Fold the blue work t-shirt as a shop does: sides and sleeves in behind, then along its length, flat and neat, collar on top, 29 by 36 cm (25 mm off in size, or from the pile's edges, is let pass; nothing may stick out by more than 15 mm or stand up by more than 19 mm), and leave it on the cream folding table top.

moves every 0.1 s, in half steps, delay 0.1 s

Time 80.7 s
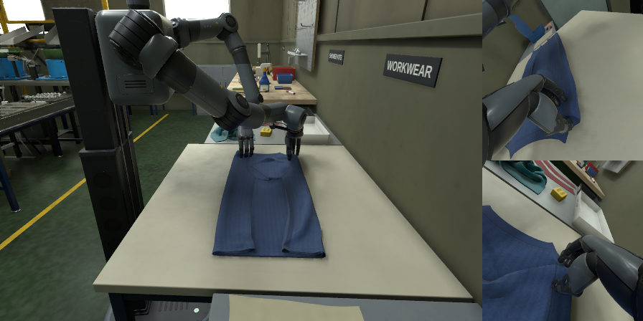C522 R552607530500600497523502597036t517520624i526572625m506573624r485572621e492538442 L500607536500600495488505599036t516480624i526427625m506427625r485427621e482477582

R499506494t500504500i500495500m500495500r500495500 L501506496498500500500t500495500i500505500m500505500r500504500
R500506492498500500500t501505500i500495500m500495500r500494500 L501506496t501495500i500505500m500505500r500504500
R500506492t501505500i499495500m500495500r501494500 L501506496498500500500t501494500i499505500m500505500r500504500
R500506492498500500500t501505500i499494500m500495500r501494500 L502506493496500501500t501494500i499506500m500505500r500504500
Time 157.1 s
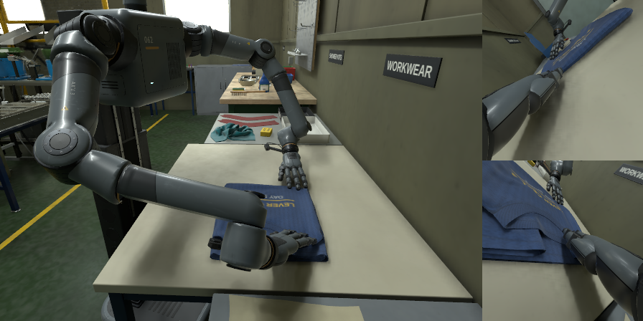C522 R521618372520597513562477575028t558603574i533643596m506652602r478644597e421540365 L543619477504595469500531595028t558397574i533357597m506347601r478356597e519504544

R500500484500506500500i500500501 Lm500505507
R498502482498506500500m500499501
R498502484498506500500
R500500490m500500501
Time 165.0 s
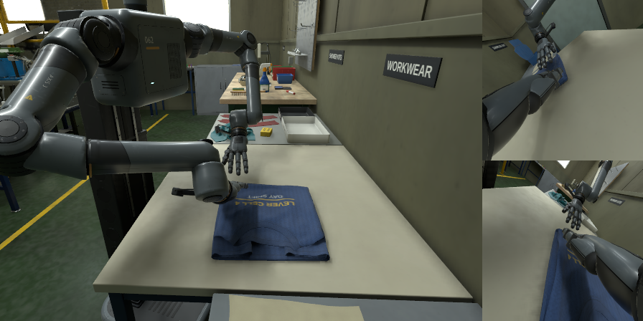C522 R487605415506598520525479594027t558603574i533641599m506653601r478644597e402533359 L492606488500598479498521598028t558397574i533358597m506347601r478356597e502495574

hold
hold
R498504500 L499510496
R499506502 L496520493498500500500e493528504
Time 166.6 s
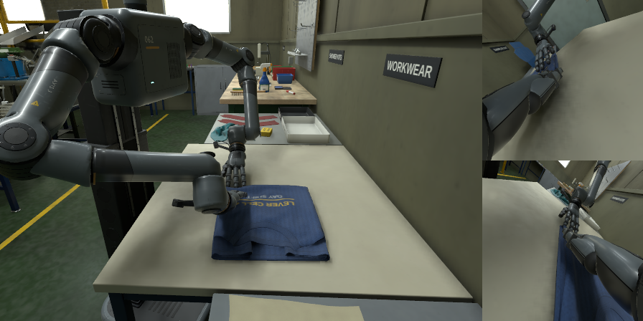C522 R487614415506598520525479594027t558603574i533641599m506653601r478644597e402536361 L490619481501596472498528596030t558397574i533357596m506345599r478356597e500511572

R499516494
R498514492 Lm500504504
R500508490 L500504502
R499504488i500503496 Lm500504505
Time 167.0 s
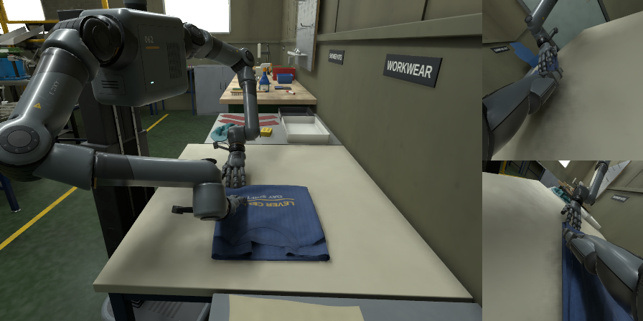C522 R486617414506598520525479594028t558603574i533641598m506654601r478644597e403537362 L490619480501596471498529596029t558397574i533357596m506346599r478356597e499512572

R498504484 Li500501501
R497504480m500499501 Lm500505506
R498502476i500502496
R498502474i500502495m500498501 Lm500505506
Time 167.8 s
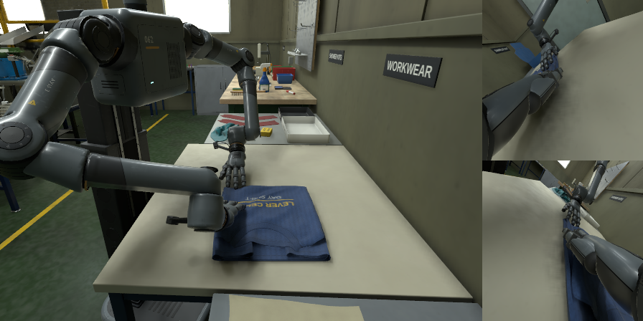C522 R485618404506598521525478594029t558603574i534645592m506653600r478644597e402536361 L490619480501596471498529596029t558397574i533357596m506346600r478356597e500512572

R496502468i500497505 Li500501500m500506507
R496502466500500500500 Li500499499
R496502468i500498504m500498503 Li500501500
R498502467i500499502 Lm500507507
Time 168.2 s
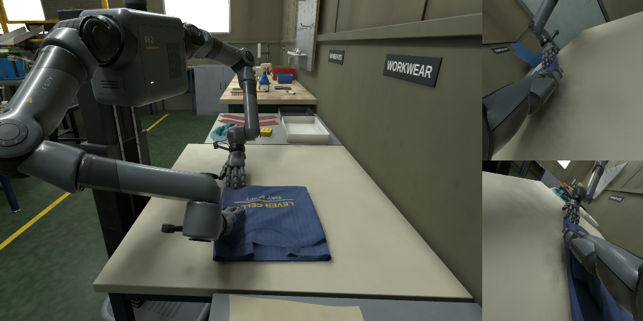C522 R484618397506598521525478594028t558603574i533643596m506653601r478644597e401535360 L490619480501596471498529596029t558397574i533357596m506346601r478356597e499512572

R499502469500500502500i500499502
R499502471e504492493
R498504474500500500500m500498502e504492493
R497504472i500498502
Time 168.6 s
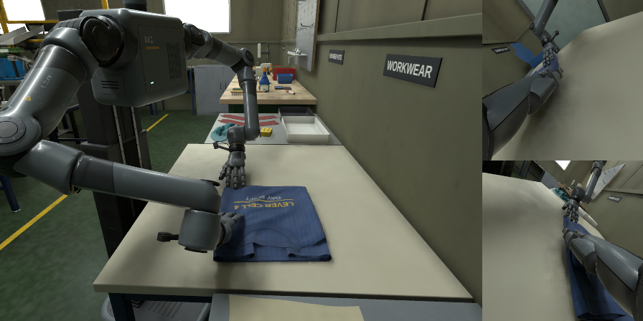C522 R484618391506597522525477594028t558603574i533643596m506653601r478644597e402534359 L490619480501596471498529596028t558397574i533358597m506347601r478356597e499512572

R498502474 L499504502504500501500
R498502474r500499501 Li500499500m500507507
R500502473500500500500
R500502473
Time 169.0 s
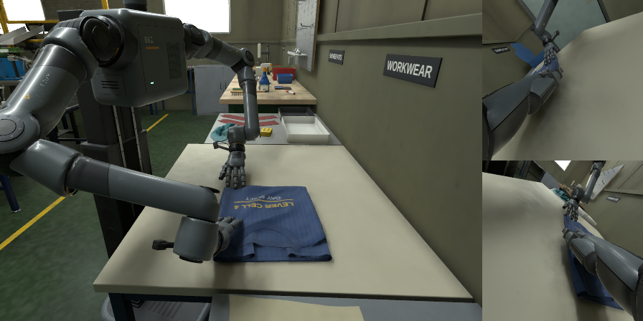C522 R483618385506597522525477594028t558603574i533643597m506653601r478644597e402533359 L490619480501596471498529596028t558397574i533357596m506347601r478356597e499512572

R498502474
R498504474m500498502 Li500500499
R498504476
R498502476 Li500500499m500506507
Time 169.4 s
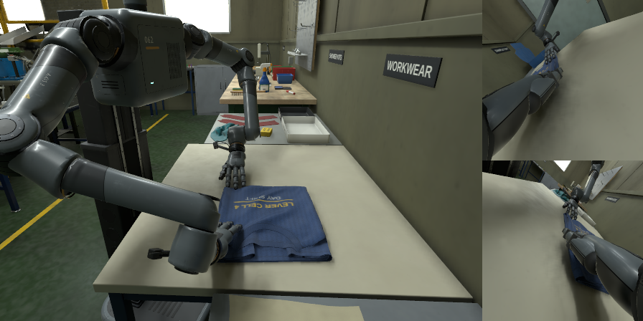C522 R483618380506597523525476594028t558603574i533642597m506653601r478644597e403533359 L490619480501596471498529596028t558397574i533357596m506347601r478356597e499512572

R500502473i500499501m500497503
R498504474500500500500 Li500500501m500507508
R498504476
R498504474
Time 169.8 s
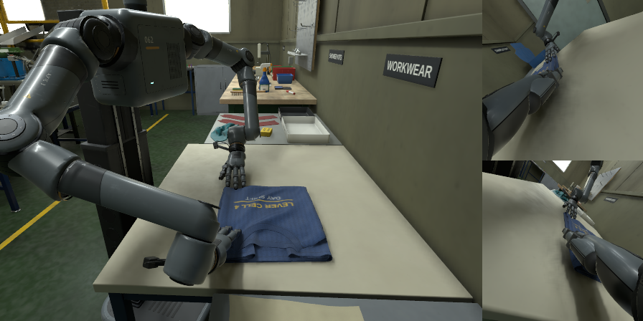C522 R482618374507597524525476594028t558603574i533642597m506653601r478644597e404533358 L490619480501596471498529596029t558397574i533356596m506347601r478356597e499512572

R498502474 Li500501500
R498502476i500500499 Li500499499
R500502484i500500499 Li500500499m500507507
hold
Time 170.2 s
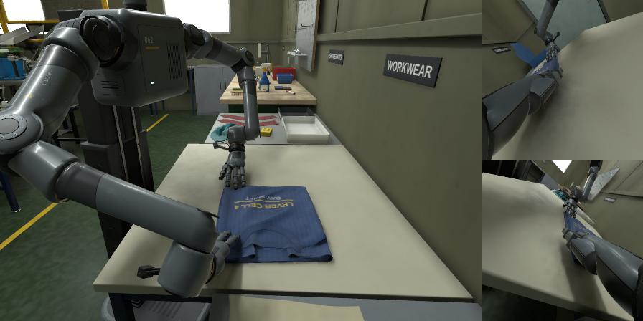C522 R481618369507597524525475594028t558603574i533642597m506653601r478644597e405533358 L490619480501596471498529596029t558397574i533356595m506347602r478356597e499512572

Li500501501
Ri500500501 L501506504
hold
hold
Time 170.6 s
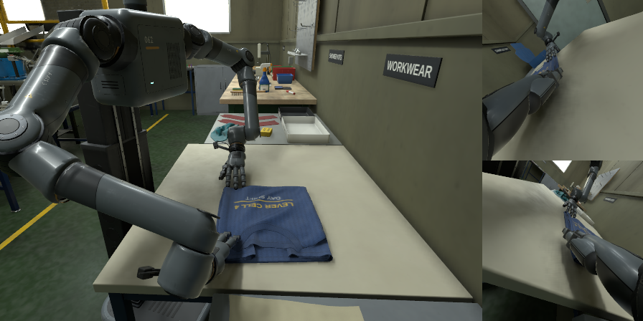C522 R481618369507597523525476594028t558603574i533643596m506653601r478644597e405533358 L490619480501596471498529596028t558397574i533357596m506347601r478356597e499512572

Rm500497504
Rr500501500 L500498502
Ri500500499m500497504 L500484502506500501500
L501474504
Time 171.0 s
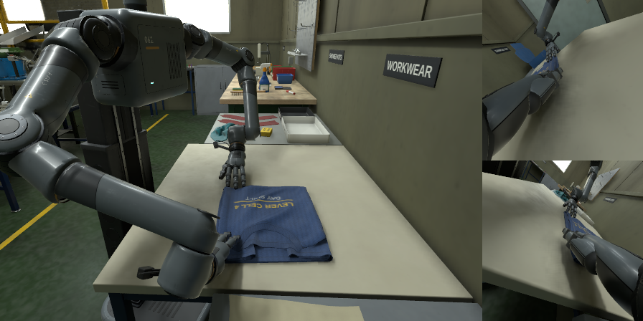C522 R481618369507597524525476594028t558603574i533642597m506653601r478645597e405533358 L490618480501596471498529596028t558397574i533357596m506349603r478356597e500512572

L501470504506500501500m500504504
L500470502506500501500m500499500
Ri500500501r500500499 L499472502504500501500m500495495
R500498500 L501474504504498501500m500495494
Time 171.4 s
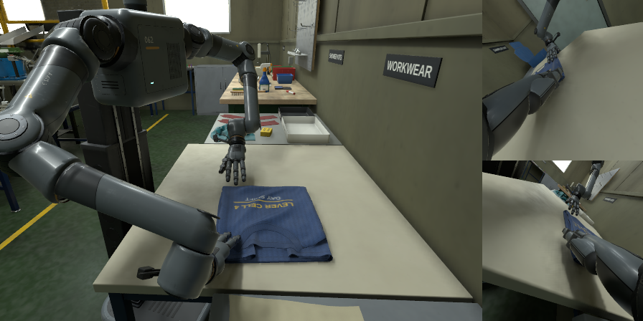C522 R481618369507597524525475594028t558603574i533643596m506653601r478645597e405533358 L490612481501597475498525597026t558397574i533357597m506351607r478356597e500506573

R500488500r500499500 L505476503m500496494
R500480500497500503500 L507480504504496501500m500496496
R500478500494500501500r500500501 L510480506504496501500
R500478498496500501500m500501499 L512480507504496501500m500497496
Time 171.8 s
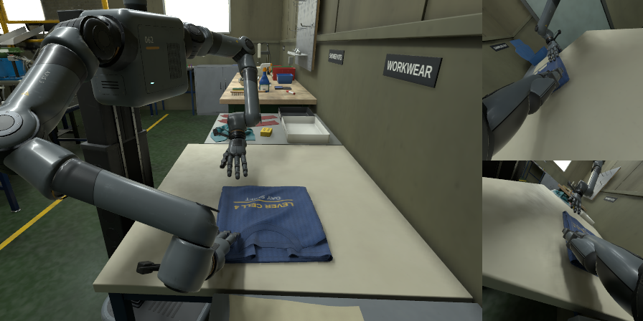C522 R481615369506597522525477594027t558603574i533642597m506651604r478644597e404531357 L491607482501598478496522597028t558397574i533357597m506348603r478356597e500501575

R499476496498500500500m500502497 L517480510
R501476496498502500500 L521480511502496500500m500500499
R503478495496508501500e491478490 L525482510504496499500m500501501
R507478494497512503500m500501499r500500499 L528482514504496501500
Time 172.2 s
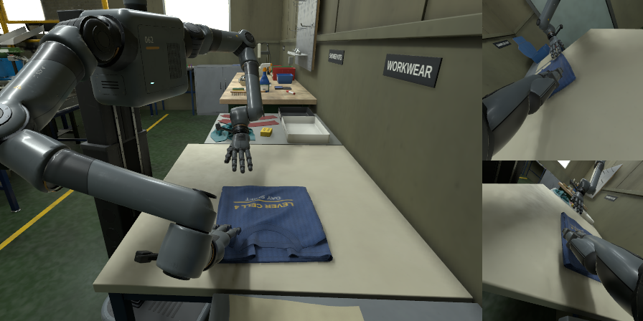C522 R482610368506598519526480594027t558603574i533642597m506652602r478644597e402528356 L495602485501598480493520598028t558397574i533357597m506347601r478356597e500494575

R510478491497512503500 L532482515504496501500
R516478488496512501500r500500499 L534484514504496501500
R521478485496510501500 L537484516
R524478482496510501500 L541486517504498499500
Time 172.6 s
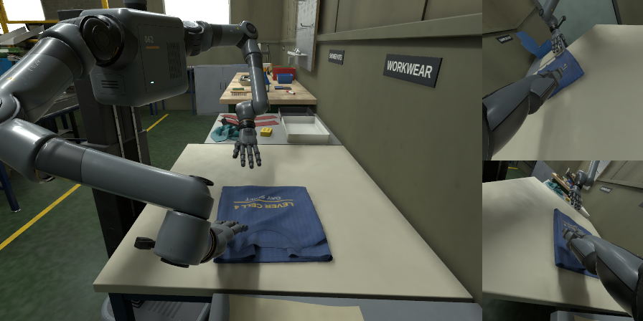C522 R484606365506599516536483592028t558603574i533642597m506653601r478644597e400524354 L503598488501599483490517598028t558397574i533357597m506347602r478356597e503486573

R528478481496512501500 L543488518504496501500
R532480480496512501500 L546488520504496501500
R536480477496512501500 L548488521504496501500
R537480475496512501500 L551490523504496501500
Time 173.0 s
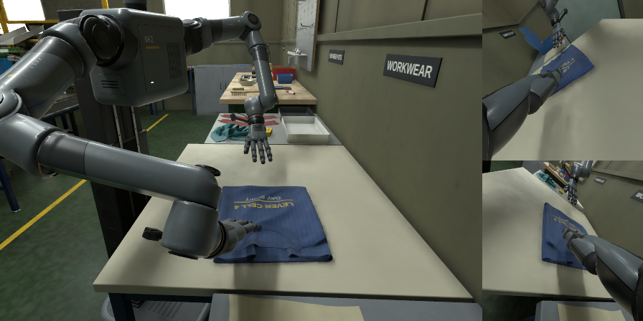C522 R491601361506599513543486589028t558603574i533642597m506653601r478644596e402522353 L512596492501599486488515598028t558397574i533357597m506347602r478356597e505478568

R541478474496512501500 L553492522504496499500
R543478473497512503500 L555494524504496499500
R544480471496512501500 L558494525504496501500
R535486475496508501500 L546496520504498501500
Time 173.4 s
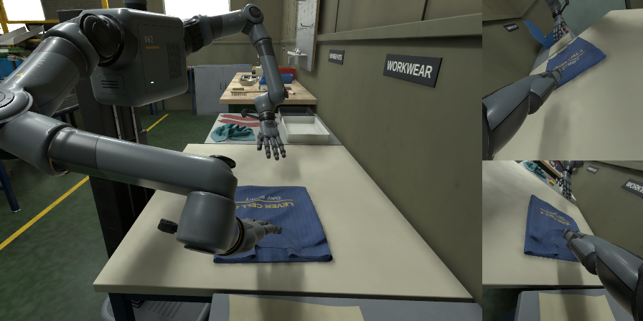C522 R500596355505599510552489585028t558603574i533642597m506653601r478644596e408522352 L524594498502599488485512598028t558397574i533357597m506347602r478356597e508472564

R518492489 L523498509
R504498499r500500501
hold
hold
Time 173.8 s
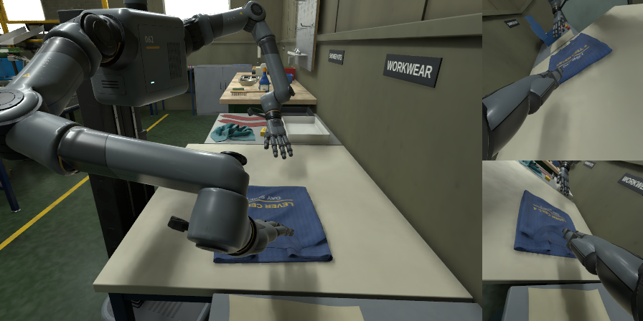C522 R504595352505600508554490584028t558603574i533642597m506653601r478645597e411522352 L529594499501599490484510598028t558397574i533357597m506347602r478356597e509469561

hold
R510502535501500498500e500498498 L511510487498502499500
R521502571501498498500 L523520476496506499500
R526502584501496498500 L524526472496508499500
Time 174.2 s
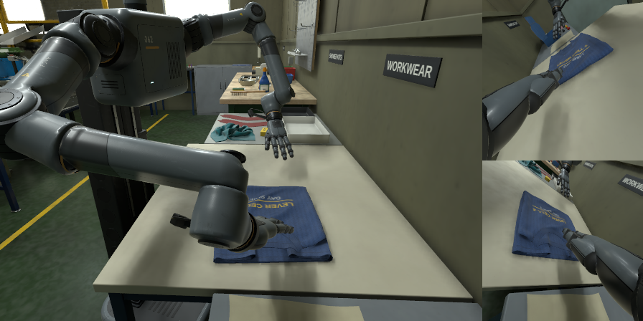C522 R505595358506599509554489584028t558603574i533642597m506653601r478644597e411522352 L530595497502599489486512598028t558397574i533357597m506347602r478356597e510471560

R526504582 L523524474495508497500
R525506576501498498500 L519522475493508498500
R524508572503496497500 L517522477493508498500
R523508569503496497500 L515524478496508499500
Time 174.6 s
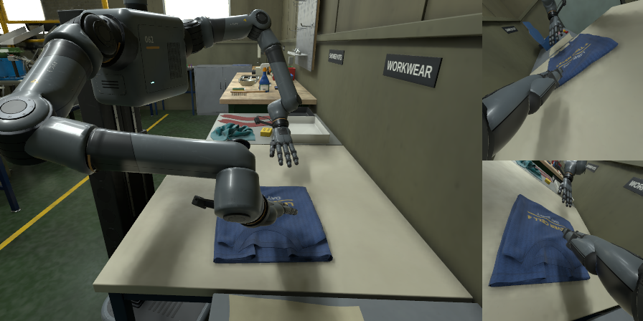C522 R511596375507599510551488585028t558603574i533642597m506653601r478644597e413525354 L535600491502599484492516598028t558397574i533357597m506347602r478356597e515477555

R522510567501498496500 L514524480496506499500
R519512563501498496500 L512522481493506498500
R518512559501496498500 L506522484493508498500
R518512557501496498500e523514511 L503522487
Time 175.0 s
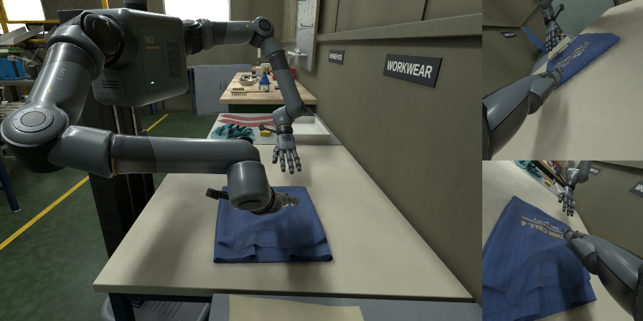C522 R516599389509599512549485586028t558603574i533642597m506653601r478644597e417530357 L538605487502598480497520598028t558397574i533357597m506347602r478356597e517484551

R519512553501498498500 L503522487498500499500
R518514549503498497500 L501522487496500499500
R518516547503496497500 L501522487
R518518547501498498500 L500522490498500500500
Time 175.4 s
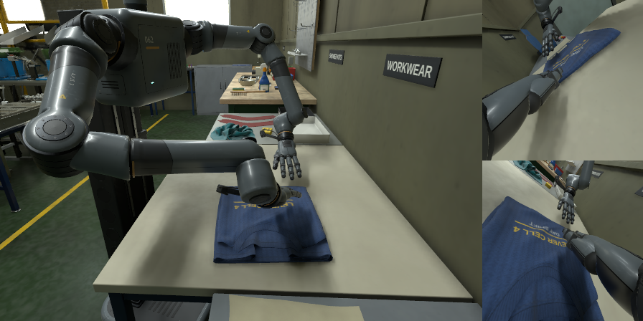C522 R520602401510599513547483587028t558603574i533642597m506653601r478644597e422534360 L538610484502597478499522597028t558397574i533357597m506347602r478356597e518490549

R516520548501500498500 L499520488496500499500
R517524543503500497500 L502520489
R516526539 L500520490498500499500
R513526530501500498500 L500518490498500500500
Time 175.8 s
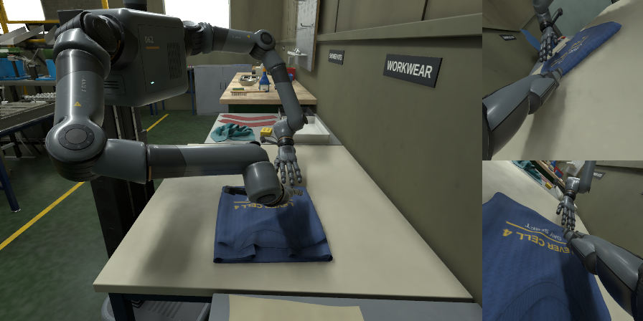C522 R524607411512598515546481587028t558603574i533642597m506653601r478644597e426538364 L538615481502597475499525597028t558397574i533357597m506347602r478356597e519496548

R509526520503500497500 L502518489496500501500
R504524507 L500518490
R502524500 L498516492498500499500
R501522496 L499510494m500501501
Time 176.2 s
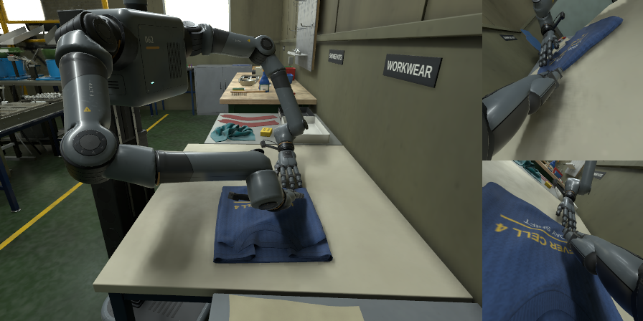C522 R526612415513598517546479586028t558603574i533642597m506653601r478644597e429542368 L538619479502596473499527596029t558397574i533357597m506346600r478356597e519500546

R501520496
R501516496
R501514494 Lm500503504
R502508489500502500500
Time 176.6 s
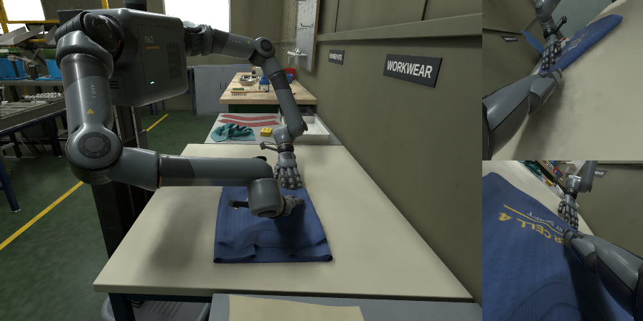C522 R526617414513598517546479586028t558603574i533642597m506653601r478644597e430543370 L538619478502596472499528596029t558397574i533357597m506345599r478356597e519502546

R501504487 Lm500504504
R501504485500504500500 Lm500504505
R500504482m500499501 Lm500504505
R499504478r500499500 Lm500505505
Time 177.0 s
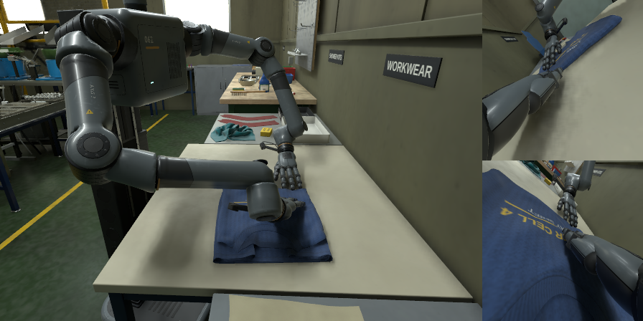C522 R526617411514598517547478585029t558603574i533643596m506654600r478645597e429543370 L538619478502596472499528596029t558397574i533357597m506345600r478356597e519502546

R498504476498502500500 Lm500505505
R500504473500504500500m500498502 Lm500505505
R499502471500504500500
R499504469498504500500m500498503
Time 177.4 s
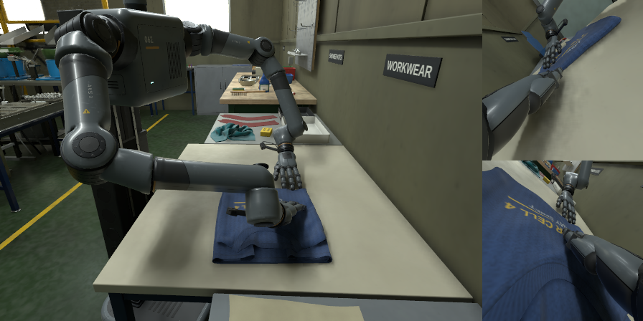C522 R526618406515597517548478585029t558603574i533643596m506653600r478644596e428543369 L538619478502596472499528596029t558397574i533357597m506346600r478356597e519502546

R499504469498504500500 Lm500505506
R499504469500504500500
R498504467500504500500i500498502e498492490
R496504468m500497503r500500501 Lm500506506
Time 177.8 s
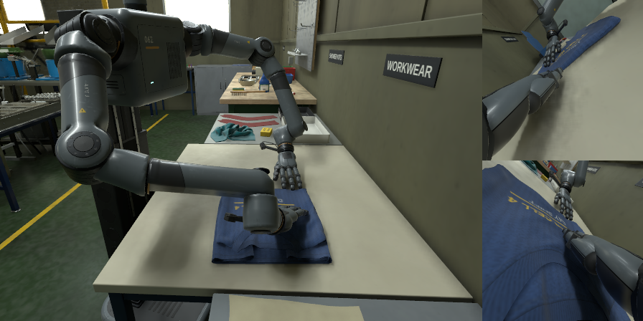C522 R525618400516597517550477583029t558603574i533644595m506654601r478644596e427542368 L538619478502596472499528596029t558397574i533357597m506346601r478356597e519502546

R497504470498504500500
R497504472i500498502m500497503
R497504472500504500500
R498506474r500499501
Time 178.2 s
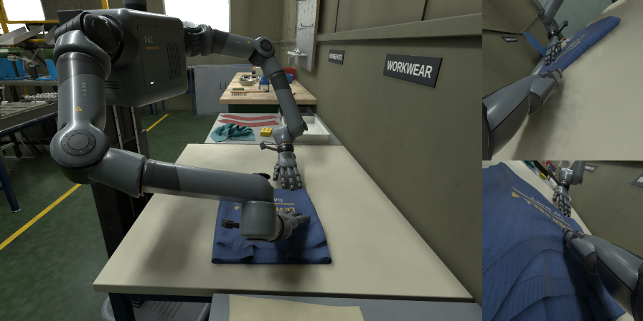C522 R525618393517597516552477582028t558603574i533643596m506653601r478645597e426541366 L538619478502596471499529596028t558397574i533357597m506347601r478356597e519502546

R498506476498504500500i500498502 Lm500505506
R500504475499506502500
R498504474
R498506474498504500500i500499502 Lm500506506
